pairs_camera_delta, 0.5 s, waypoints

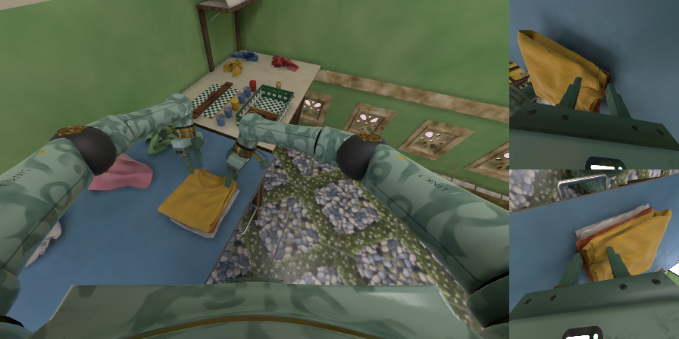R -83 37 611, -37 76 54, -32 44 -84, 46. L -223 -9 641, 9 89 44, 31 -45 84, 46. Base. Head 0 54. Camera 1369, 0 -58 -81

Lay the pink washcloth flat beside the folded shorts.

R: position x=+7 y=-41 z=-19 rotation rx=+8.3 ry=+2.4 rz=-1.8 | L: position x=+9 y=-41 z=-19 rotation rx=+8.4 ry=+2.4 rz=-1.6 | base forward=+0 left=+0 turn_left=+0.0
